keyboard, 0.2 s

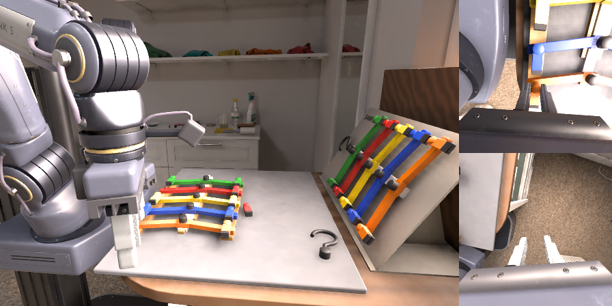R -129 205 296, 0 100 1, 22 1 -97, 31. L -230 312 578, 5 100 -2, 99 -5 -13, 17. Base. Camera 1190, -1 27 96, 100 2 0

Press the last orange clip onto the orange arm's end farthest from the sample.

L> a1 w1 x17
